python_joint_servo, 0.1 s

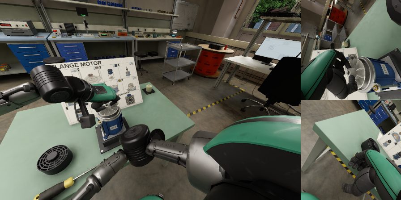R joints 63 -13 -96 103 20 -111 94, 266 196 29, 2 -9 -100, 99 16 1, 48, tips 15 15 124, 21 78 125, 4 78 125, -13 79 121, -27 81 109. L joints 90 27 -78 110 62 -61 0, 482 -86 189, 40 3 -92, -19 98 -5, 8, tips 17 -31 106, 17 -65 108, 7 -44 66, -10 -42 59, -21 -41 53. Torso joints 230. Base. Head -33 32. Camera 137 -49 492, 62 -47 -63, -55 -83 8
right.servo_j([1.099, -0.234, -1.676, 1.789, 0.343, -1.944, 1.636])
right.gripper.move(0.048)
right.move_thumb(0.015, 0.015, 0.124)
right.move_index(0.021, 0.078, 0.125)
right.move_middle(0.004, 0.078, 0.125)
right.move_ring(-0.013, 0.079, 0.121)
right.move_little(-0.027, 0.081, 0.109)
left.servo_j([1.565, 0.475, -1.361, 1.919, 1.087, -1.061, -0.008])
left.gripper.move(0.008)
left.move_thumb(0.017, -0.031, 0.106)
left.move_index(0.017, -0.065, 0.108)
left.move_middle(0.007, -0.044, 0.066)
left.move_ring(-0.010, -0.042, 0.059)
left.move_little(-0.021, -0.041, 0.053)
torso.move(0.230)
base.move(0.000, 0.000, 0.000)
head.move(-0.584, 0.565)

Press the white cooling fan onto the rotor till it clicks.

right.move_ring(-0.013, 0.079, 0.122)
right.move_little(-0.027, 0.080, 0.109)
left.servo_j([1.548, 0.477, -1.372, 1.919, 1.066, -1.048, -0.005])
left.gripper.move(0.005)
left.move_thumb(0.017, -0.033, 0.106)
left.move_index(0.018, -0.062, 0.107)
left.move_ring(-0.010, -0.042, 0.058)
